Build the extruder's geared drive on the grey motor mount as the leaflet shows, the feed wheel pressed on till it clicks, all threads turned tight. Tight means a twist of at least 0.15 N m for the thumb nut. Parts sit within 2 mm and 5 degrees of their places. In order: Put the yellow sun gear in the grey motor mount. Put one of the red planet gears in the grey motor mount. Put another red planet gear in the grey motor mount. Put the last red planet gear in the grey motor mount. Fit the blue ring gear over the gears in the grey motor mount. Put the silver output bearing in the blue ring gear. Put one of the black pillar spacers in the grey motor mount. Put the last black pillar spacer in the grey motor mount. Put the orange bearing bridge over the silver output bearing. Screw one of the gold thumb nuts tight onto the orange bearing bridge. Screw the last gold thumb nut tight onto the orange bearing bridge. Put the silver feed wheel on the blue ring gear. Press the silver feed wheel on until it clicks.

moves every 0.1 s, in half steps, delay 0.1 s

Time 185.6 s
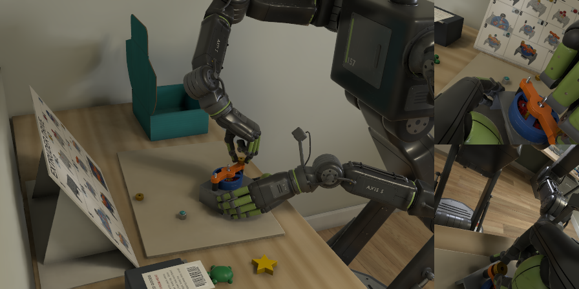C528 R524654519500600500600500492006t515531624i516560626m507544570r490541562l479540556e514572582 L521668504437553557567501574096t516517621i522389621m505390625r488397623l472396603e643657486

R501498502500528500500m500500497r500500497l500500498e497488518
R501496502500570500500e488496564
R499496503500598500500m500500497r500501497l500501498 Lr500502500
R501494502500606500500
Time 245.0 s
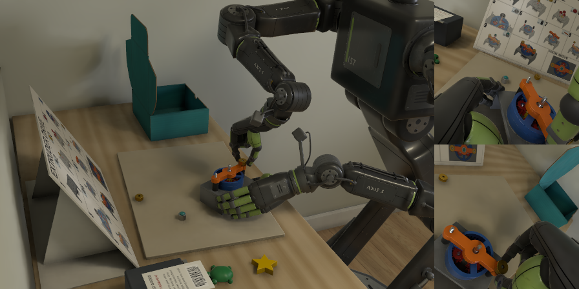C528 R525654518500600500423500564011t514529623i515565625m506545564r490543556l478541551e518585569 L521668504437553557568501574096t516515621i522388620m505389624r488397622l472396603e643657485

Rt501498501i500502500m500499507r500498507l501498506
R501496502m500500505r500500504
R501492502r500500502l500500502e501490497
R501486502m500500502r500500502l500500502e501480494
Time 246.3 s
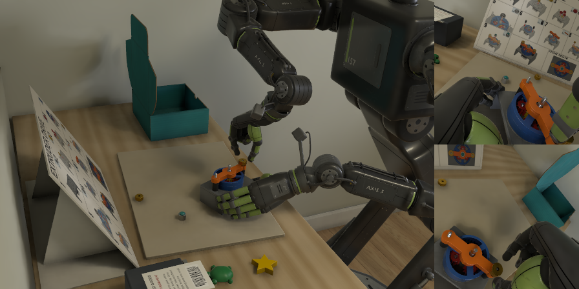C528 R525650518500600500423500564015t515526624i515568625m507543574r490540566l478539559e518579568 L521668504437553557568501574096t516515621i522389620m505389624r488397622l472396603e643657486

R461468494500468500500
R449480490500464500500
R443492489500462500500
R440498488500464500500e491486531
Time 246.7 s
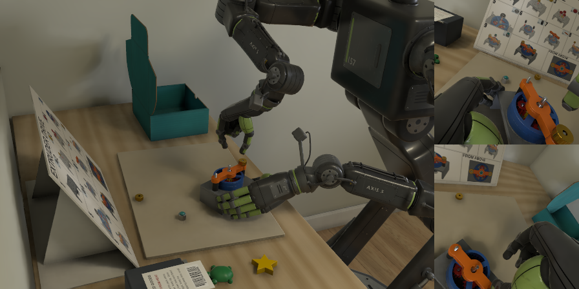C528 R517645516500600500411500545019t515523624i515570625m507543574r490540566l478539559e516573573 L521668504437553557568501574096t516515621i522389620m505389624r488397622l472396603e643657486

R439504489498464501500e493486530
R440506488498464501500
R443510489498462501500
R443510489498462501500
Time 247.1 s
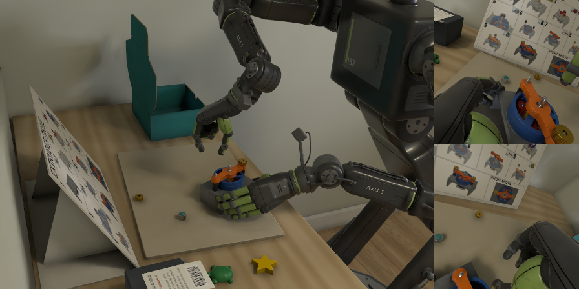C528 R504646514500600500402500519019t515523624i515570625m507543574r490540566l478539559e514571579 L521668504437553557568501574096t516515621i522389620m505389624r488397622l472396603e643657485

R443514491500464500500
R443516491500464500500
R443518489498464501500e496510519
R445518488498464501500e497510514
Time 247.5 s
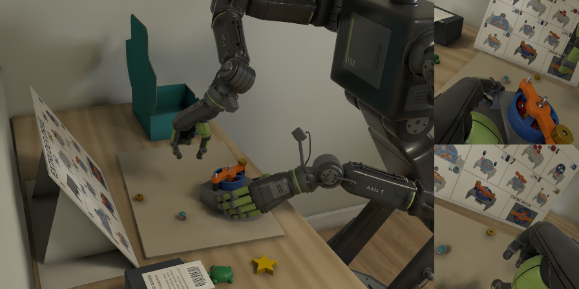C528 R491649511501600501400501491019t515523624i515570625m507543574r490540566l478539559e513573585 L521668504437553557568501574096t516515621i522389620m505389624r488397622l472396603e643657485

R446520489498462501500e497514514
R447524491498462501500
R447526491498464501500
R449528490498464501500
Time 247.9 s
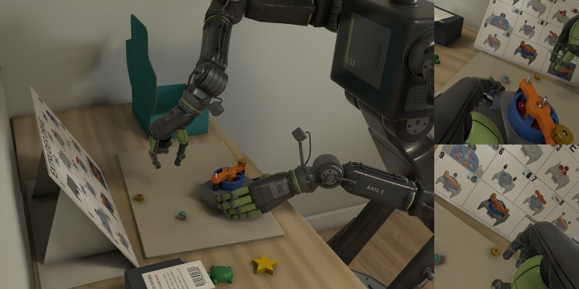C528 R477655508500600500408500460019t515523624i515570625m507543574r490540566l478539559e512578588 L521668504437553557568501574096t516515621i522389620m505389624r488397622l472396603e643657485

R450532489500464500500
R455534488500464500500
R461540491498464501500
R468544494498466501500
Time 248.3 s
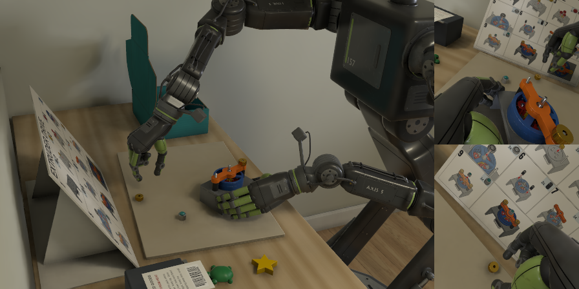C528 R466662505501600500423501437019t515523624i515570625m507543574r490540566l478539559e513586586 L521668504437553557568501574096t516515621i522389620m505389624r488397622l472396603e643657485

R482542497498474501500
R494534499498486501500
R500520500501494502500e505512490
hold
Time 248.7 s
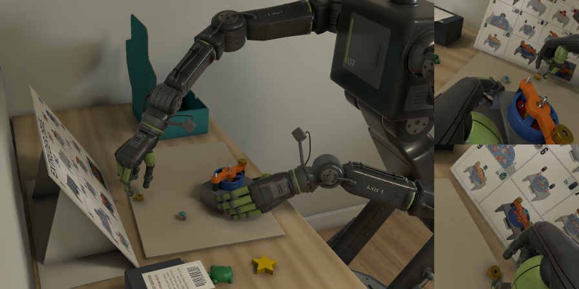C528 R462670505501600499433500426019t515523624i515570625m507543574r490540566l478539559e514593584 L521668504437553557568501574096t516515621i522389620m505389624r488397622l472396603e643657486

hold
hold
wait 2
R503496501
hold
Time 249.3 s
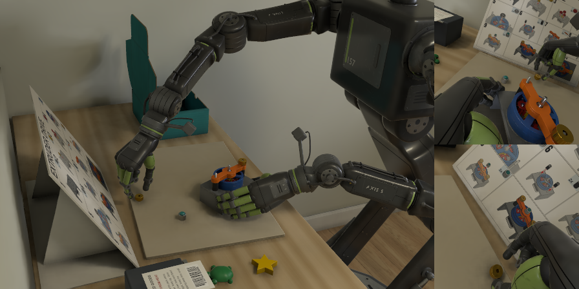C528 R462671505500600500434500425019t515523624i515570625m507543574r490540566l478539559e514593583 L521668504437553557568501574096t516515621i522389620m505389624r488397622l472396603e643657486

hold
hold
R504508502
R504516502
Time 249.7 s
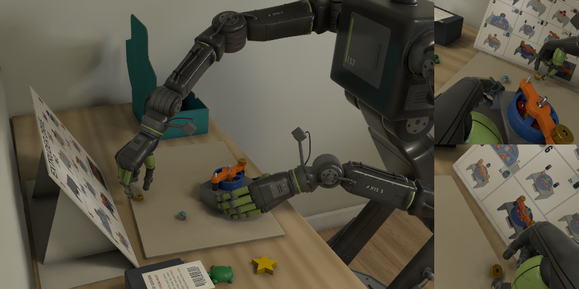C528 R462672505500600500434500425019t515523624i515570625m507543574r490540566l478539559e514593583 L521668504437553557568501574096t516515621i522389620m505389624r488397622l472396603e643657486

R504518502
R503512501
hold
hold
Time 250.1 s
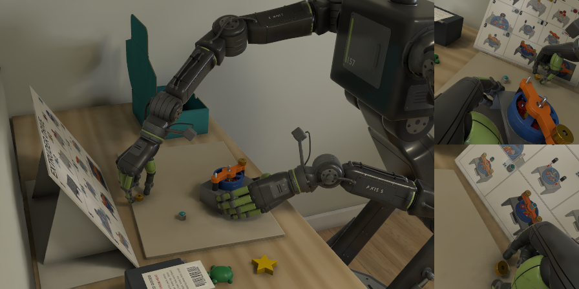C528 R462675505500600500434500425019t515523624i515570625m507543574r490540566l478539559e515595583 L521668504437553557568501574096t516515621i522389620m505389624r488397622l472396603e643657486

hold
Rt500506500i500496500
hold
Ri500496500
Rt500504500i500496500
Rt500504500i500496500
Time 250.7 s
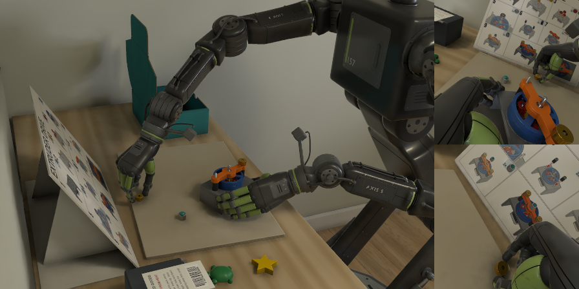C528 R462675505500600500434500425011t515529624i515566625m507543574r490540566l478539559e515595583 L521668504437553557568501574096t516515621i522389620m505389624r488397622l472396603e643657486

Rt500504500i500496500
Rt500504500i500496500
Rt500501500i500499500
Rt500505498i500495498m500500499r500500499l500500499
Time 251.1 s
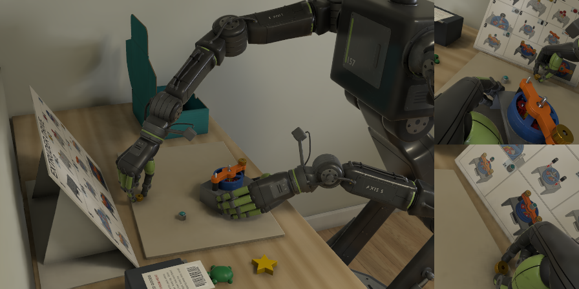C528 R462675505500600500434500425007t515532625i515563626m507543574r490540566l478539559e515595583 L521668504437553557568501574096t516515621i522389620m505389624r488397622l472396603e643657486

Rt501509497i501491497m500500497r500500497l501500497
Rt501510497
Rm500500497r500500497l501501497
R502490499500498500500m500500497r500500497l501500498
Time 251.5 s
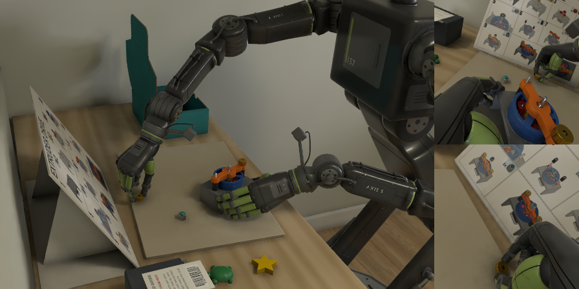C528 R462675505500600500434500425005t515533624i515562625m507543571r490540563l479539557e515595583 L521668504437553557568501574096t516515621i522389620m505389624r488397622l472396603e643657486

R504472500500496500500m500500497l500500498
R507460500500488500500m500500497r500500497l500500498
R514456500500476500500
R525458498499466498500m500500497r500501497l500501498
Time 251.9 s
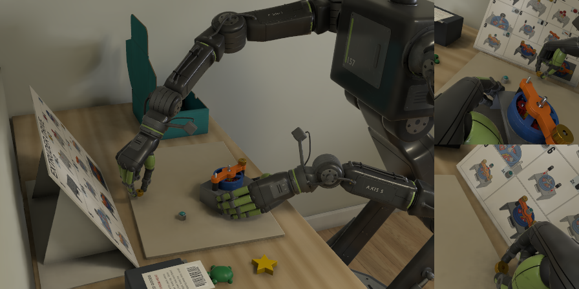C528 R463670505500600500437500422005t515533624i515562625m507544568r491540560l479540554e514593585 L521668504437553557568501574096t516515621i522389620m505389624r488397622l472396603e643657486

R529460498500464500500
R534464497500464500500m500500497l500501498
R536466496500464500500m500501498r499501499
R537470498499464498500e498494511
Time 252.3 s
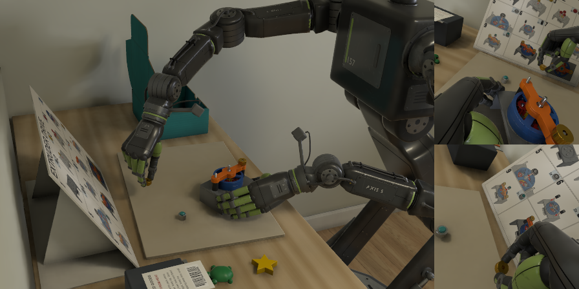C528 R469662505500600500459500409005t515533624i515562625m507544565r491541557l479541552e513592590 L521668504437553557568501574096t516515621i522389620m505389624r488397622l472396603e643657486

R538472497499464498500
R538472497500464500500i501491498m500501499r500501499l500501499
R540474496500464500500
R540474496500464500500
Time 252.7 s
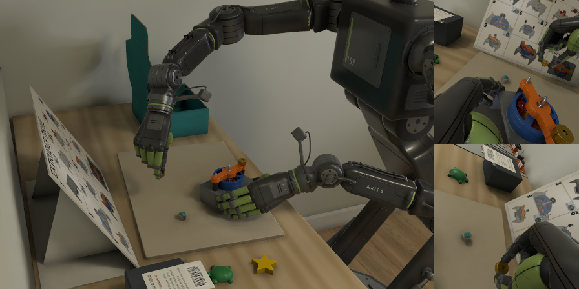C528 R477656504500600500489500401006t515533624i515562625m507545563r490542556l478542551e512591593 L521668504437553557568501574096t516515621i522389620m505389624r489397622l472396603e643657486

R541474498500464500500
R543476497500464500500
R543476497500466500500
R543478497500466500500
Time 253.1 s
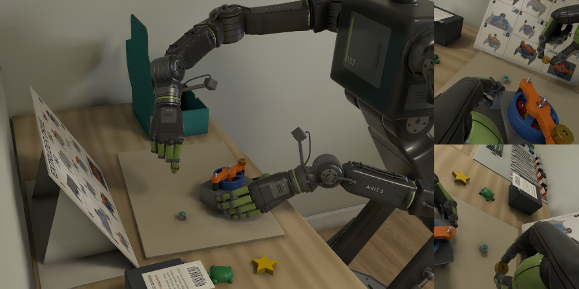C528 R485651504500600500513500401006t515533624i515562625m507545563r490542556l478542551e512591593 L521668504437553557568501574096t516515621i522389620m505389624r489397622l472396603e643657486

R543480497500464500500
R544480496502464499500e501494487
R544482496501464497500e500492481
R544484496500464500500
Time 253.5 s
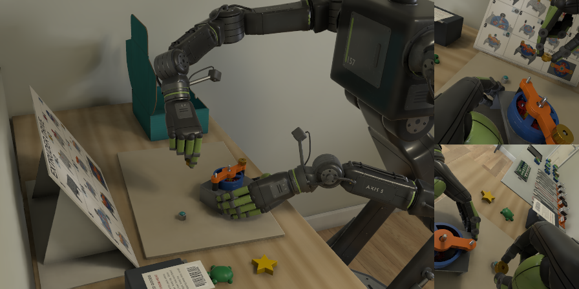C528 R494647503500600500539500408006t515533624i515562625m507545563r490542556l478542551e513590592 L521668504437553557568501574096t516515621i522389620m505389624r489397622l472396603e643657486

R546486497500466500500
R546492497500466500500
R546502497500464500500
R538512497500468500500
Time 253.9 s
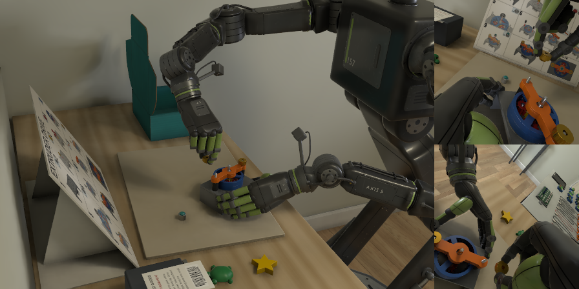C528 R505645502500600500564500423006t515533624i515562625m507545563r490542556l478542551e513591587 L521668504437553557568501574096t516515621i522389620m505389624r489397622l472396603e643657486

R521522499502478499500
R507520500502488499500
R504510500
hold
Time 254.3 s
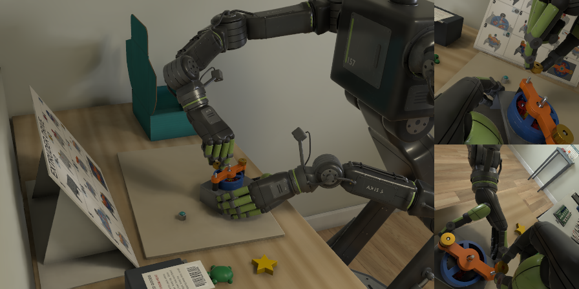C528 R509649502500600500575500434006t515533624i515562625m507545563r490542556l478542551e514593584 L521668504437553557568501574096t516515621i522389620m505389624r489397622l472396603e643657486

hold
hold
R497502502
R494508502
R496508500
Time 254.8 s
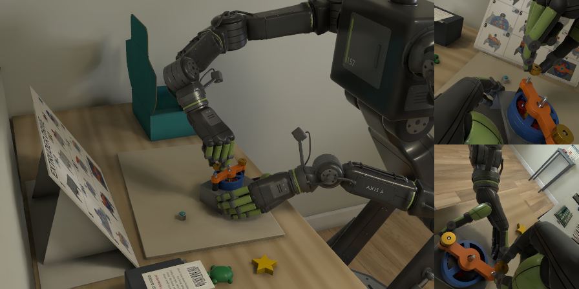C528 R508650502500600500575500434006t515533624i515562625m507545563r490542556l478542551e514594584 L521668504437553557568501574096t516515621i522389620m505389624r489397622l472396603e643657486

R500506500
R503504501
R503506501
R503508501
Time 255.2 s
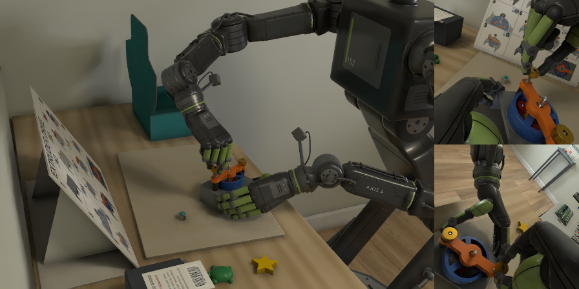C528 R508651502500600500575500434006t515533624i515562625m507545563r490542556l478542551e514594584 L521668504437553557568501574096t516515621i522389620m505389624r489397622l472396603e643657486

R503508501
R501508502
R500506500
hold
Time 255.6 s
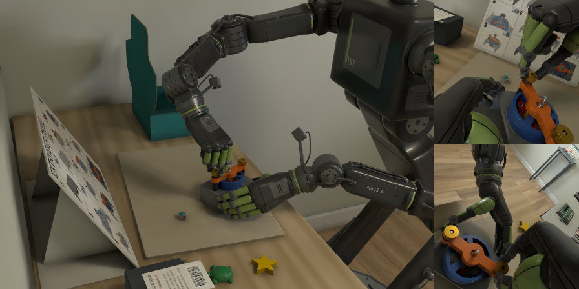C528 R508653502500600500575500434006t515533624i515562625m507545563r490542556l478542551e515596584 L521668504437553557568501574096t516515621i522389620m505389624r489397622l472396603e643657486

hold
R500498500500542500500i502490496r500501500e492488543
R500498500501582502500t501510497i502489496
R501496502498586501500e487462570
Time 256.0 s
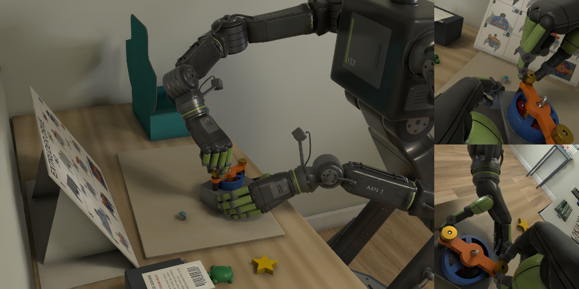C528 R508654502500600501566500425006t515533624i515562625m507545563r490542556l478542551e514595587 L521668504437553557568501574096t516515621i522389620m505389624r489397622l472396603e643657486

R501496502498576501500
R502496499500566500500
R501496497500540500500
R502496499497514499500
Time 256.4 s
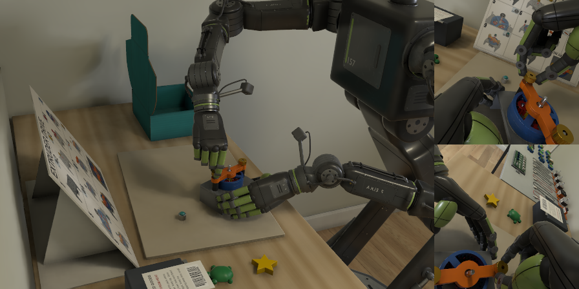C528 R508654502500600501514501401006t515533624i516562625m507545563r490543556l478542551e512586597 L521668504437553557568501574096t516515621i522389620m505389624r489397622l472396603e643657485

R502496499
R502496499500500500500
R502496499500504500500e500490496
R502496499501526502500t502512497
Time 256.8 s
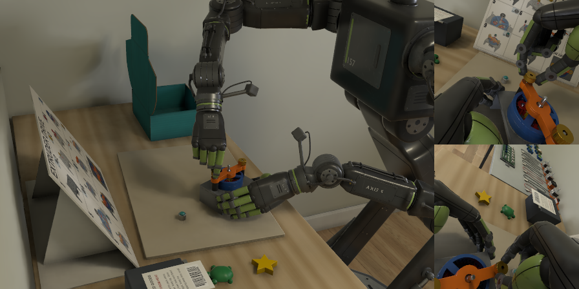C528 R508653502500600500508500400006t514532624i516561625m507545563r490543556l478542551e512585598 L521668504437553557568501574096t516515621i522389620m505389624r489397622l472396603e643657486

R503498501501548502500e501478502
R503498501500558500500e501512509
R503498501500566500500
R501498502500572500500
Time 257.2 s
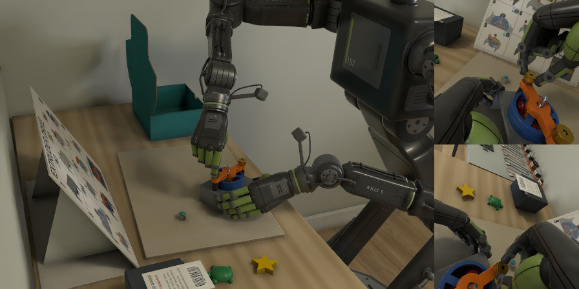C528 R508653502500600500473500404006t514533624i516561625m507545563r490543556l478542551e512584598 L521668504437553557567501574096t516515621i522389620m505389624r489397622l472396603e643658486

R502498499500578500500
R502498499500586500500
R502498499498592501500t504512496i501491497
R502498499498594501500e511522431
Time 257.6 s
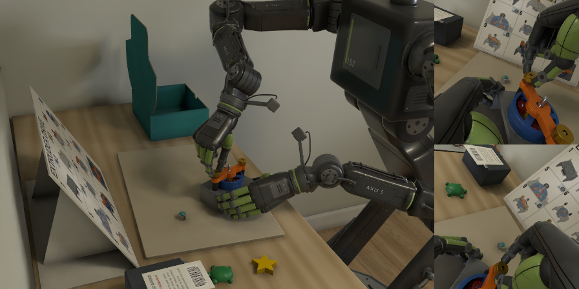C528 R508653502501600500429501430006t514533624i516561625m507545563r490543556l478542551e512588594 L521668504437553557568501574096t516515621i522389620m505389624r489397622l472396603e643658486

R504498500501594502500
R504498500503594501500
R504498500502576499500e521518432
R504498500500538500500
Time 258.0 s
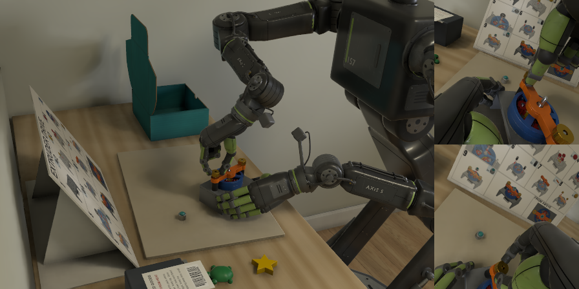C528 R508653502500600499400500500006t515533624i516562625m507545563r490543556l478542551e516594575 L521668504437553557568501574096t516515621i522389620m505389624r489397622l472396603e643657486

hold
hold
R500498500502536499500
R502498499502572499500
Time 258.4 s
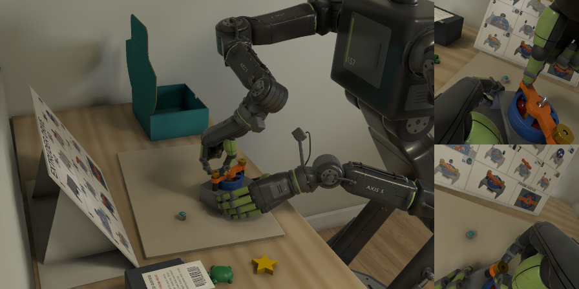C528 R509653502500600499400500509005t515533624i515562625m507545563r490543556l478542551e517594574 L521668504437553557567501574096t516515621i522389620m505389624r489397622l472396603e643657486

R503498498500586500500e533518432
R504496500500588500500e533506436
R503496501500586500500e531490438
R503496501502580499500e529472441
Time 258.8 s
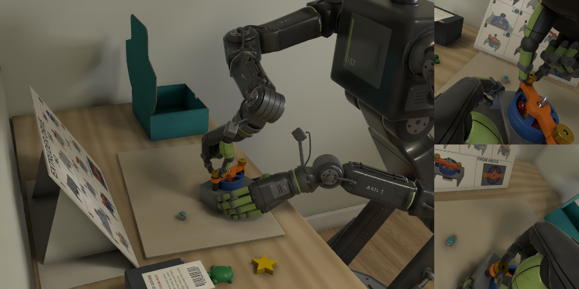C528 R509653502500600499428500569006t516533624i515562625m507545563r490543556l478542551e525597558 L521668504437553557568501574096t516515621i522389620m505389624r489397622l472396603e643657486

R503496501500550500500t502510497
R503496501500518500500
R501496502
hold
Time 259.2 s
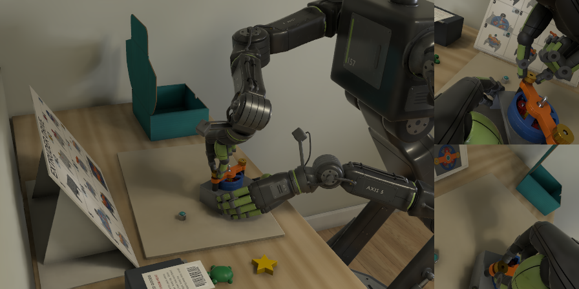C528 R509653501500600500452500588006t516533624i515562625m507545563r490543556l478542551e527594554 L521668504437553557568501574096t516515621i522389620m505389624r489397622l472396603e643657486

Rt501508498i501492498
Rt500503499i500497499
Rt500499500i500501500
Rt500497500i500503500
Rt500496500i500504500
hold
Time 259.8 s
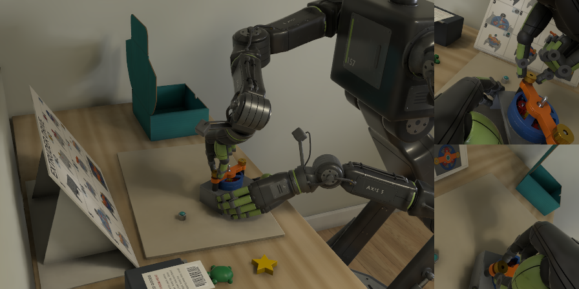C528 R509653501500600500452500588009t516531624i515565625m507545563r490543556l478542551e527594553 L521668504437553557567501574096t516515621i522389620m505389624r489397622l472396603e643657486

Rt500496500i500501500m500499503r500499502l500499501
Rt500497500i500501500m500499506r500500504l501497503
R501498502500492500500r500499503l500499504
R499496503500454500500t500498500r500498506l500499503e479484527
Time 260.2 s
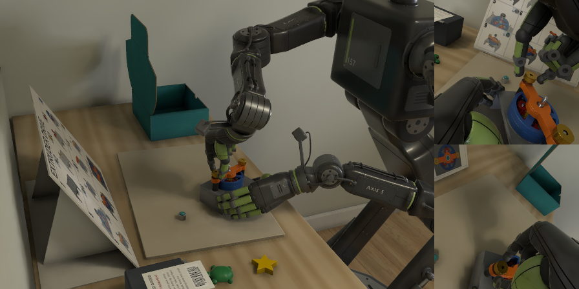C528 R509653501500600500452500588014t515527624i515567625m507544566r490542558l478541552e527594553 L521668504437553557568501574096t516515621i522389620m505389624r489397622l472396603e643657486

R499492503498414501500m499500502r500498505l500499506
R499492506498396501500m499500502r500499505e456482573
R500494504500392500500e459486581
R499494503500392500500m500500502r500500502
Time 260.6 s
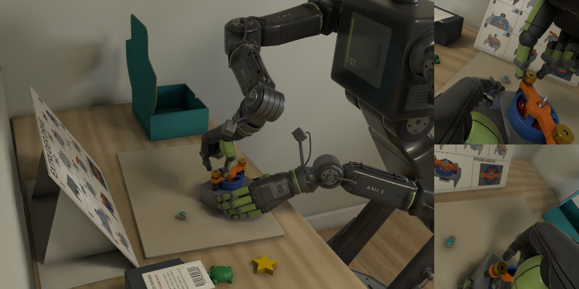C528 R508652502500600500414500551016t515525624i515568625m506544569r490540564l478539558e521591563 L521668504437553557568501574096t516515621i522389620m505389624r489397622l472396603e643657486

R501496502500392500500m500500502e467470587
R501496502500392500500m500500502
R500498500499392498500m500500502e479474591
R498498501499392498500m500500502
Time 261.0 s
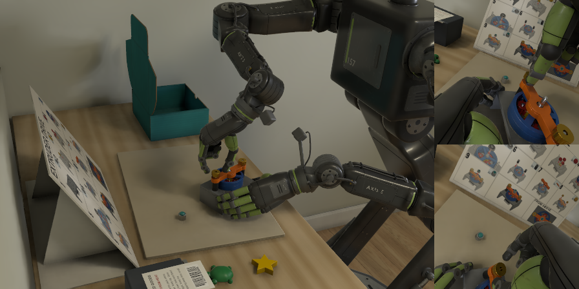C528 R508652502500600500404500471016t515525624i515568625m506544572r490540566l478539559e513585582 L521668504437553557568501574096t516515621i522389620m505389624r489397622l472396603e643657486

R500498500499394498500m500500502e492478574
R500498500499410498500
R499496498497428499500
R499498498497438499500
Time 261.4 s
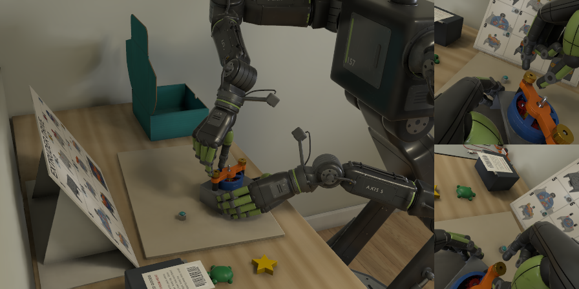C528 R508652502500600501451501413016t515525624i515568625m506544574r490540566l478539559e512580596 L521668504437553557568501574096t516515621i522389620m505389624r489397622l472396603e643657486

R499496498500440500500
R499496498500442500500
R501498497498442501500
R503500501500440500500e502560496
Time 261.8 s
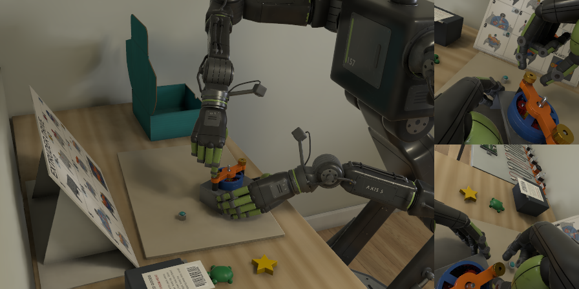C528 R508652502500600500499500400016t515525624i515568625m506544574r490540566l478539559e512582598 L521668504437553557568501574096t516515621i522389620m505389624r489397622l472396603e643657486

R504500500500432500500e507584481
R504502500500420500500e515590464
R503504501500410500500
R502506499500400500500
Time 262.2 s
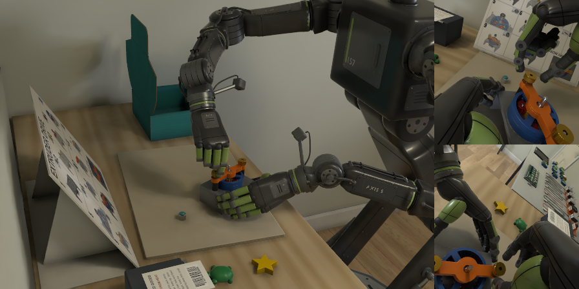C528 R508652502500600500543500410016t515525624i515568625m506544574r490540566l478539559e513595594 L521668504437553557568501574096t516515621i522389620m505389624r489397622l472396603e643657486

R503502498498408501500
R504500500498446501500
R501498502500482500500
R499498503
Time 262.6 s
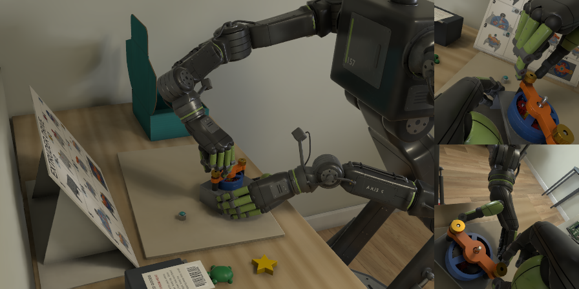C528 R508653501500600500586499450016t515525624i515568625m506544574r490540566l478539559e517598577 L521668504437553557568501574096t516515621i522389620m505389624r489397622l472396603e643657486

hold
Rt500504500i500497500
hold
Ri500497500
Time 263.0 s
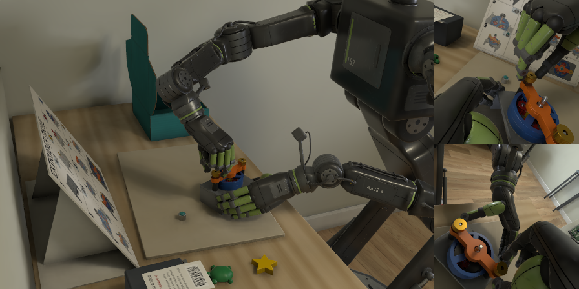C528 R508653502501600500587499451015t515526624i515568625m506544574r490540566l478539559e517598576 L521668504437553557568501574096t516515621i522389620m505389624r489397622l472396603e643657486

Rt500503500i500497500
Rt500503500i500497500
Ri500496500 Lt500489502r501502501
Rt500503500i500496500
Rt500499500i499500500
Rt500504499i500497499r500500499
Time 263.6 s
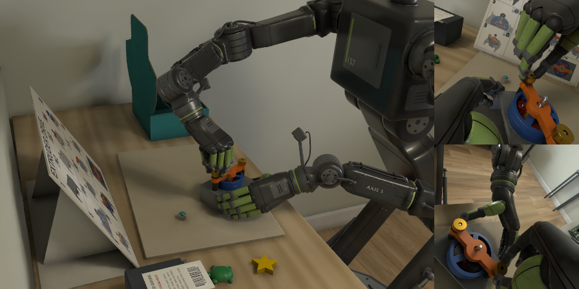C528 R508653502501600500587499451008t515530624i515563625m506544574r490540566l478539559e517598576 L521668504437553557568501574096t517515621i522389620m505389624r489397623l472396603e643657486

Rt500508497i501492497m500500497r500500497l501501498
R500500500501514502500t501512497i502489497
R500500500501554502500m500500497r500500497l501501497
R499498503501588502500m500500497r500500497
R500498504500594500500m500500497l500500498
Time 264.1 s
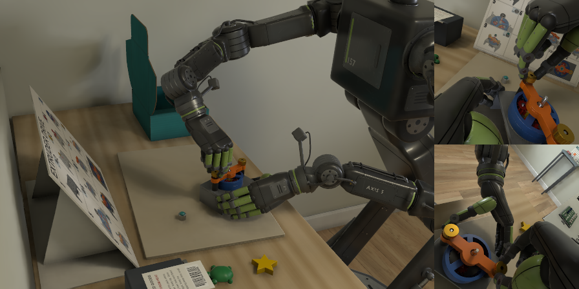C528 R508653501500600501571501429005t515532624i516561625m506544571r490540563l479540557e516599582 L521668504437553557568501574096t517515621i522389620m505389625r489397623l472396603e643657486

R501500502500588500500m500500497r500500497l500500498e491486572
R501500502500582500500m500500497l500500498
R501500502500578500500m500500497r500500497l500501498
R501500502500574500500e498490523
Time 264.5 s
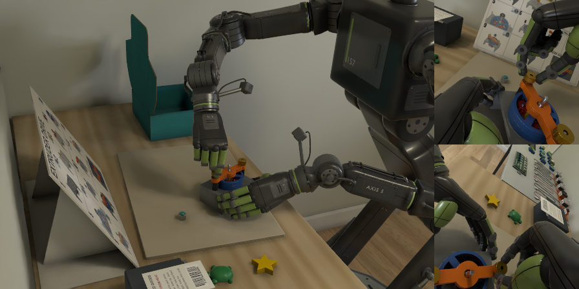C528 R508653502500600501507501400005t515532624i516561625m506544566r490540559l479540554e513595600 L521668504437553557568501574096t517515621i522389620m505389625r489397623l472396603e643657485

R502500499500574500500m500500497r500501498l500501498
R502500499500576500500 Lt498488502r500501500
R502500499500578500500
R502500499500586500500m500501499r499501499l500501499
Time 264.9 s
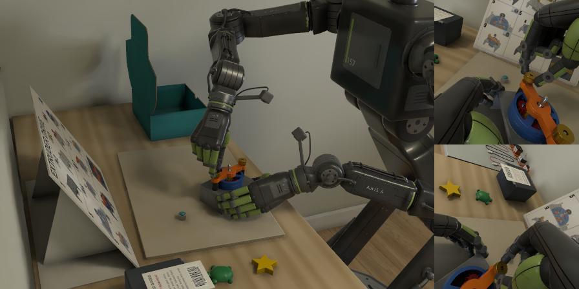C528 R508653502501600500460500408005t515532624i516561625m507544564r491541557l478541552e513596601 L521668504437553557568501574096t517515621i522389620m505389625r489397623l472396603e643657485

R502500499501600502500
R503500498501608502500
R503500498501610502500t502510497r500501499
R503500498503612501500e527522400
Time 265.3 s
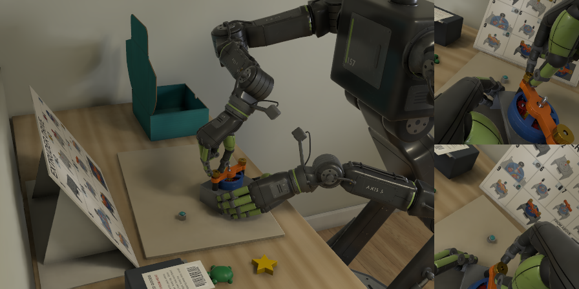C528 R508653502500600499409500460006t514532624i516561625m507545563r490542556l478542551e515602591 L521668504437553557568501574096t517515621i522389620m505389625r488397622l472396603e643657485

R503500498502612499500e532512397
R505500497502610499500e530488398
R506500498504610500500e528460402
R505498497503610501500e532454409
